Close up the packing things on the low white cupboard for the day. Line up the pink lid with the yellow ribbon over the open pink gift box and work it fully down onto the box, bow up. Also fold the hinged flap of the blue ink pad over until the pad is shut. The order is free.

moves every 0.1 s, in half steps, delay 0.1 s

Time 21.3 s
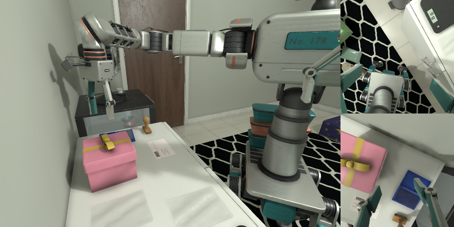C522 R438557394495600498420497560076e479500470 L589531332500600500407500537144e673468324

R463536580494558506530
R458558594493538508500
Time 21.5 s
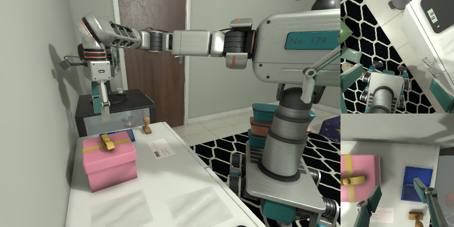C522 R437558396494600498443498582077e480501471 L589532332500600500407500537144e673468324

R463580585493532508530
R468596570493530508500
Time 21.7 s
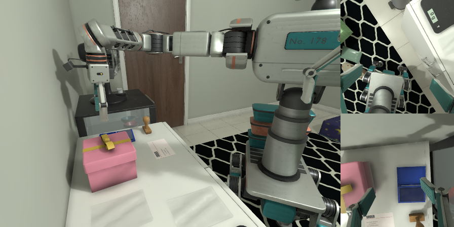C522 R434562404492600497454499589106e481503478 L589532332500600500407500537144e674468324

R477586551496524507500
R485556531496514505500
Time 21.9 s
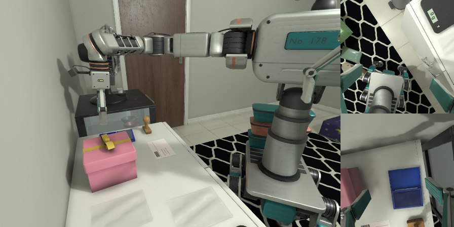C522 R431569410490599496462499592122e482505484 L589532332500600500407500537144e674468324

hold
hold
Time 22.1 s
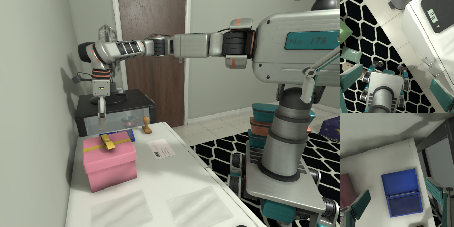C522 R429576414487599496468500595122e484506487 L589532332500600500407500537144e673468324

hold
hold
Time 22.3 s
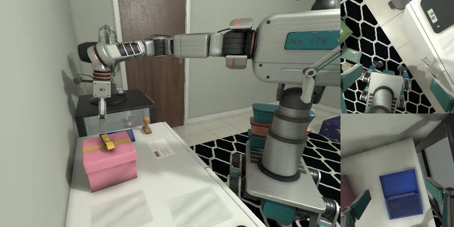C522 R429576414487599495468500595122e484506487 L589532332500600500407500537144e673468324

R481538494
R464572488
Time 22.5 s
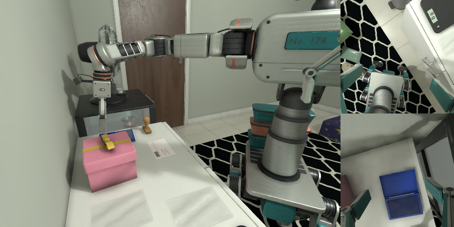C522 R429577413487599495468500595122e483506487 L589532332500600500407500537144e673468324

R458592486
R464586488
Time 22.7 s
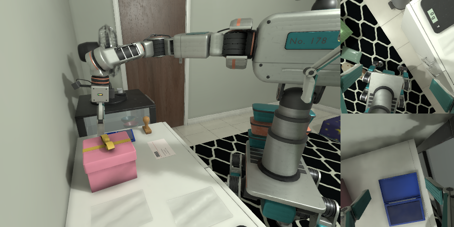C522 R426583413487599495468500595122e483506485 L590532332500600500407500537144e673468324

R478562495
R490540499
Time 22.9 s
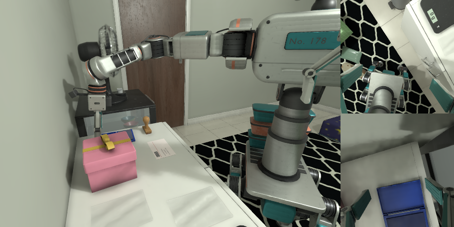C522 R423591412488599496468500595122e481506479 L589532332500600500407500537144e674468324

R496522499
hold
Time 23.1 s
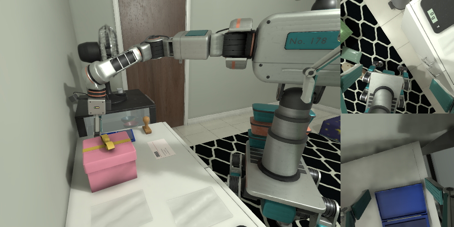C522 R422593412487599496468500595122e481507479 L589532332500600500407500537144e674468324

hold
R500500500500500500493
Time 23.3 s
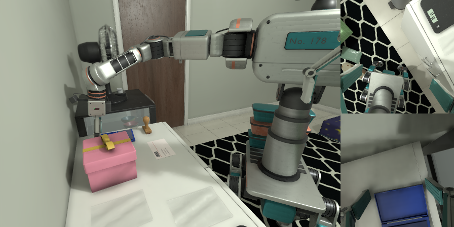C522 R422594411487599495468500595122e481507479 L589532332500600500407500537144e674468324

hold
hold
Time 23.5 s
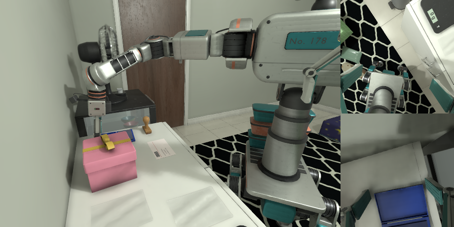C522 R422594411487599495468500595115e481507479 L589532332500600500407500537144e674468324

hold
R500500500500500500494
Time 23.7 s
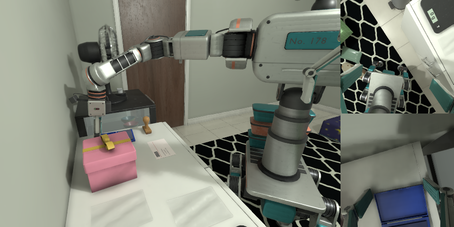C522 R422594411487599495468500595115e481507478 L589532332500600500407500537144e673468324

hold
hold
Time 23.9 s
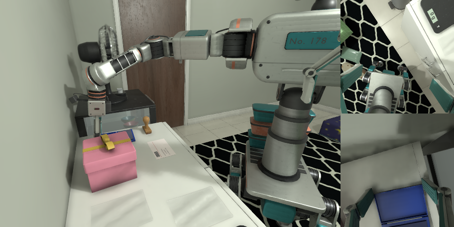C522 R422594411487599495468500595110e481507478 L589532332500600500407500537144e673468324

R500492500
R502480501
R508460503
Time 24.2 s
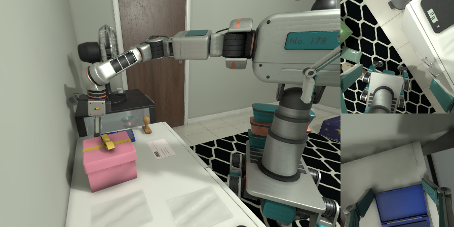C522 R422593411487599495468500595110e481507479 L589532332500600500407500537144e673468324

R515444505
R527434509
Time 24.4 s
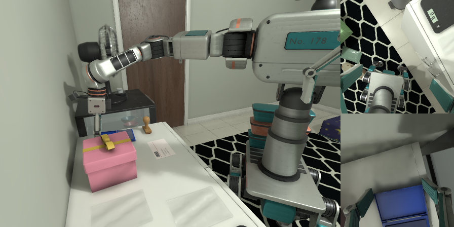C522 R423589412487599495468500595110e482506481 L589532332500600500407500537144e673468324

R538432513
R546442515
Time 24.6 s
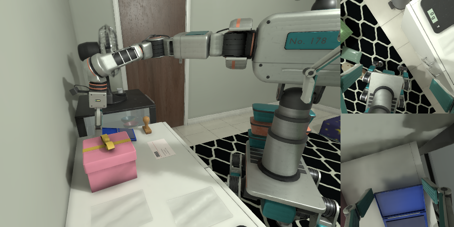C522 R425584412487599495468500595110e482506482 L589532332500600500407500537144e673468324

R546454515
R534474513
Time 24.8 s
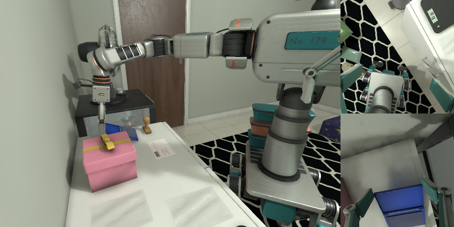C522 R429579414487599495468500595110e483506486 L589532332500600500407500537144e673468324

Re506506513
hold
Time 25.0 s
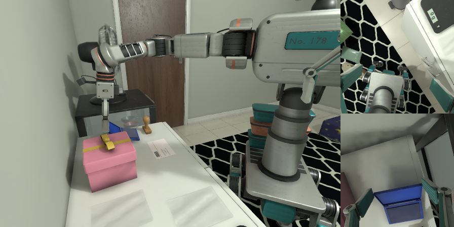C522 R432577415487599495468500595110e485506490 L589532332500600500407500537144e673468324

hold
hold
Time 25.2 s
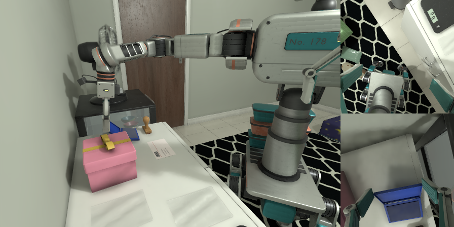C522 R432577415487599495468500595110e485506490 L589532332500600500407500537144e673468324

hold
R511496504495502515500
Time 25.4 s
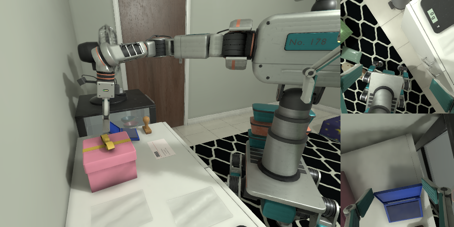C522 R432577415487599495468500595110e485507490 L589532332500600500407500537144e673468324

R521494507490502530500
R530492510486500544500
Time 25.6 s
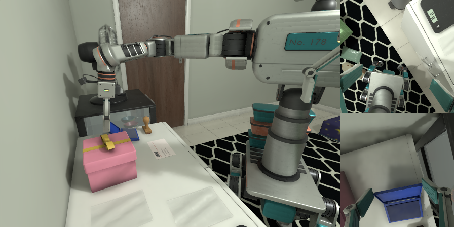C522 R433577415484599495468500595110e485507490 L589532332500600500407500537144e673468324

R532490511484500547500
R533492509484498549500
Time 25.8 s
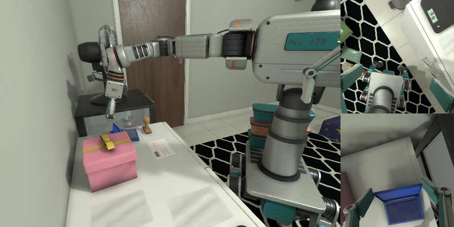C522 R435576416471595491468500595110e488507497 L589532332500600500407500537144e673468324

R531494508482500547500
R532494511482498547500e544512563
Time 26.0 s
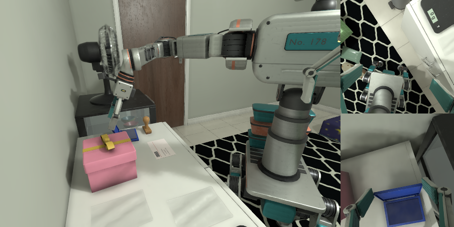C522 R438576417458590487468499595110e491508503 L589532332500600500407500537144e673468324

R532496511482500547500e542514558
R530498510484498549500
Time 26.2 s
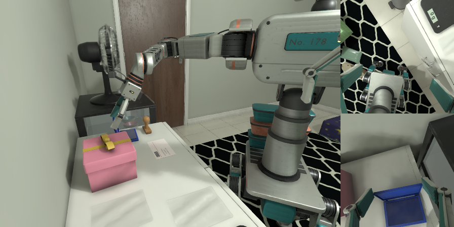C522 R440575418446583482468500595110e495508509 L589532332500600500407500537144e673468324

R531500508484500549500
R531500508484500549500
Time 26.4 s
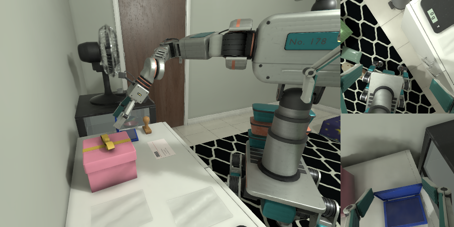C522 R443575419436573479468500595110e498510513 L589532332500600500407500537144e673468324

R531498508483500545500
R523498506487498532500
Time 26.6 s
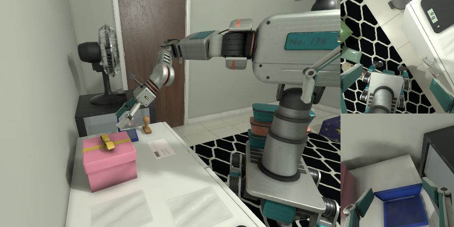C522 R446576420424560475469500595110e501511516 L589532332500600500407500537144e673468324

hold
hold
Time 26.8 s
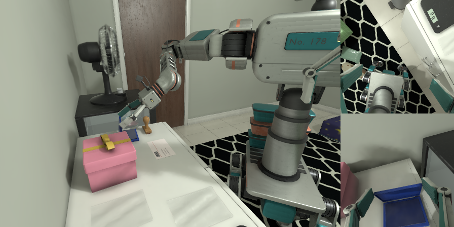C522 R448575420421555473468500595110e501511517 L589532332500600500407500537144e673468324

R498500499501500503500
R498500499
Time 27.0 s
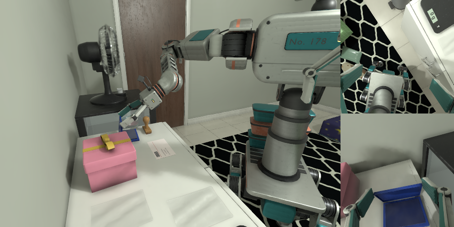C522 R448575420420553473468501595110e502511517 L589532332500600500407500537144e673468324

hold
hold
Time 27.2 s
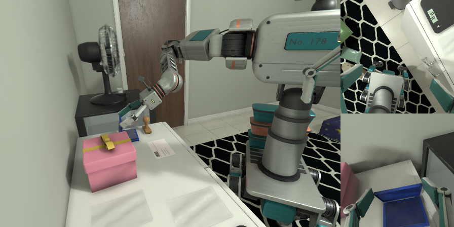C522 R448575420420553473468500595110e502511517 L589532332500600500407500537144e673468324

hold
R515504505501500496500
R530510510503500492500
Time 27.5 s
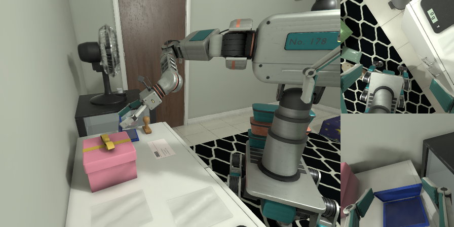C522 R448575420420553473468500595110e501511517 L589532332500600500407500537144e673468324

R541520516507500479500
R545526517511500468500e512496515
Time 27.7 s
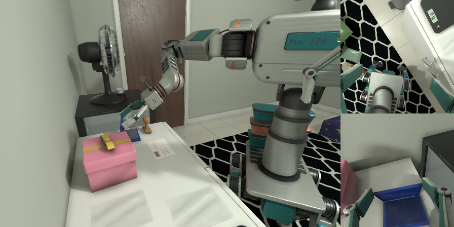C522 R451576421422557474468500595110e502511518 L589532332500600500407500537144e673468324

R539534515514500458500
R536538512515500454500
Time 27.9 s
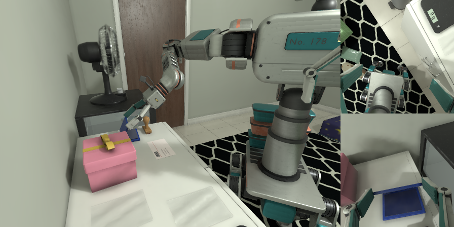C522 R454578422427563476468500595110e503511518 L590532332500600500407500537144e673468324

R531540508516500453500
R525542506516500453500
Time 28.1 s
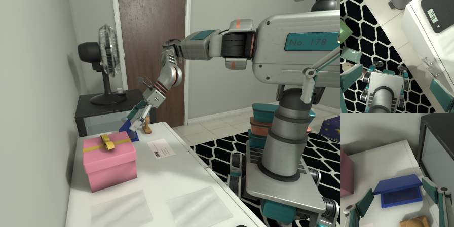C522 R457581423435573478468500595110e503510519 L589532332500600500407500537144e673468324

R518544504516500453500
R511544504516500453500
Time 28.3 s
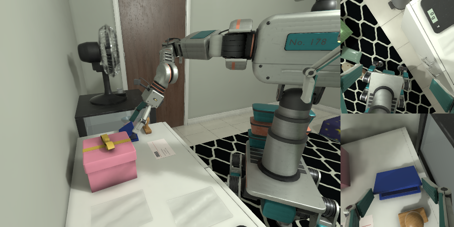C522 R459585424446582482468500595110e502509517 L589532332500600500407500537144e673468324

R506540502516500453500
R504534501515500454507
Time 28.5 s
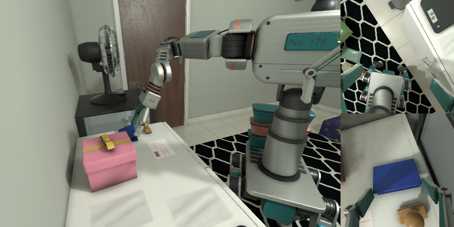C522 R460589424460591487468500595110e498507513 L589532332500600500407500537144e673468324

R501524498511500468500
R499510497506500481500
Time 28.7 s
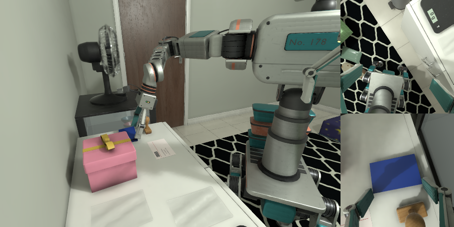C522 R460591424469594490468500595116e497507512 L589532332500600500407500537144e673468324

R487482494e493506489
R475458492
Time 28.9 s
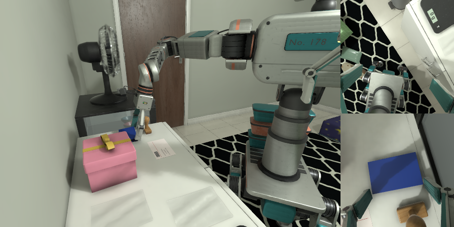C522 R460592424474596491468500595117e495507509 L589532332500600500407500537144e673468324

R475458492
hold
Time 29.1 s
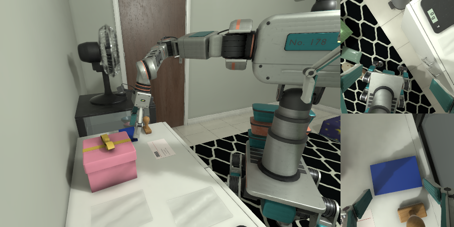C522 R457587423474596491468500595117e495507509 L589532332500600500407500537144e673468324

R494492498
R498498499500500500460
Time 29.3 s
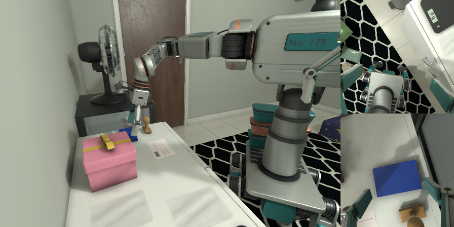C522 R456586423474596491468500595117e495507509 L589532332500600500407500537144e673468324

R498500499500500500460
R500500500500500500460
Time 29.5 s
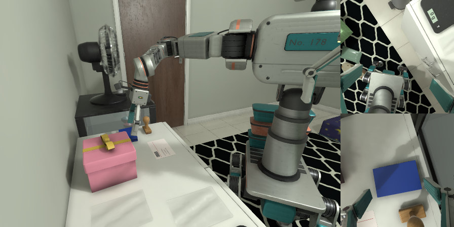C522 R456586423474596491468500595110e495507509 L589532332500600500407500537144e673468324

R500500500500500500465
hold
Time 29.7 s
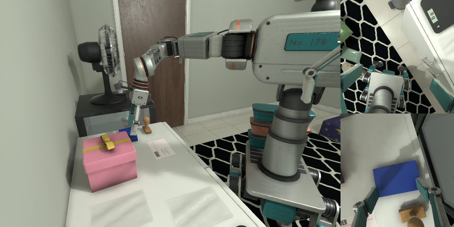C522 R456586423474596491468500595075e495507509 L589532332500600500407500537144e673468324

hold
R500502500
R500510500
R500520500
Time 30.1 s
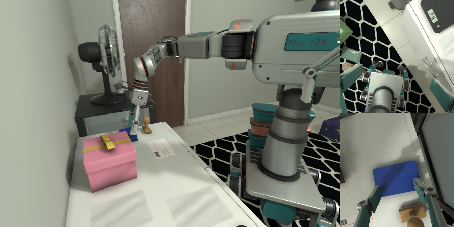C522 R456586423474596491468500595075e495507509 L589532332500600500407500537144e673468324

R500526500
R500524500
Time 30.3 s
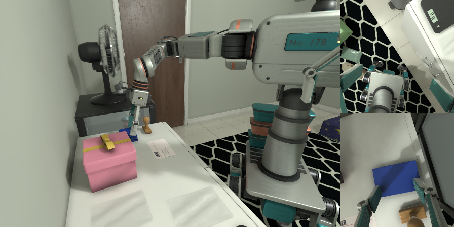C522 R456587423474596491468500595075e495507508 L589532332500600500407500537144e673468324

R500516500
R499512502
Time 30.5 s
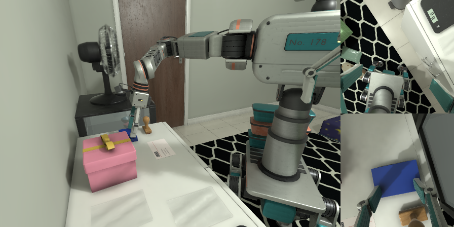C522 R456589423474596491468500595075e494507508 L590531332500600500407500537144e673468324

hold
R499512502
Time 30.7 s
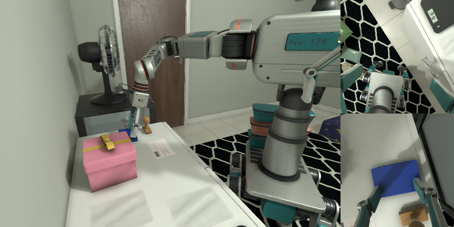C522 R456589423474596491468500595076e494507508 L590532332500600500407500537144e673468324

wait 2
R503474503
R507434504500500500511e513502519
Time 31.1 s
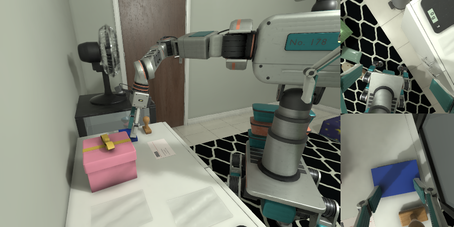C522 R456589423474596491468500595075e494507508 L590532332500600500407500537144e673468324

R515392505e517500525
R523368508499500502540e516496520
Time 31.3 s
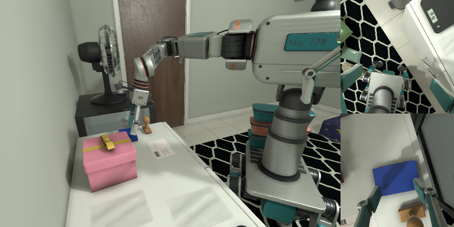C522 R457584423474596491468500595075e495507509 L589532332500600500407500537144e673468324

R528364511500500500540e513490517
R525372513502500501540e509488511
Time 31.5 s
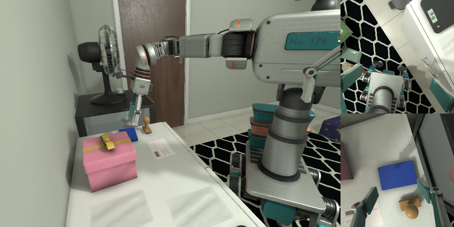C522 R459573424473596490468501595103e497507511 L590531332500600500407500537144e673468324

R518406508503500499529e503492505
R511448506
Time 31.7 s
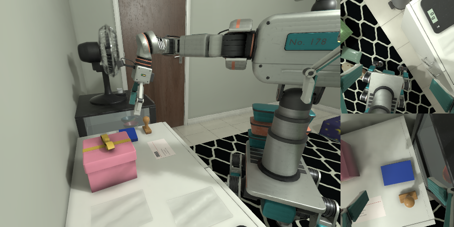C522 R461562425473596491468500595136e498506513 L589532332500600500407500537144e673468324

hold
hold
